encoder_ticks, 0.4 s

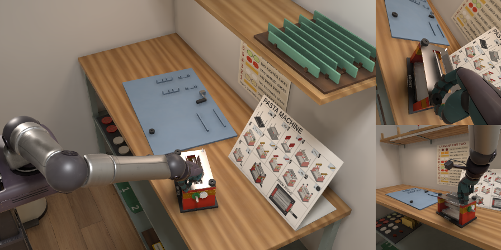R joints 78 71 61 98 140 -31 129, 508 -190 130, 0 1 -100, 79 61 0, 12, tips 5 33 123, 24 60 124, 5 60 123, -10 43 56, -22 42 51. Torso joints 842. Base. Camera 64 -1123 1290, 33 68 -65, 89 -45 -1
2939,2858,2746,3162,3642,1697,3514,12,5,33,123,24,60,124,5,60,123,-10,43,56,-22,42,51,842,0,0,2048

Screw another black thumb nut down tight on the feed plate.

2928,2817,2710,3193,3646,1769,3595,1,27,67,107,21,46,118,5,46,115,-10,43,56,-22,42,51,843,0,0,2048
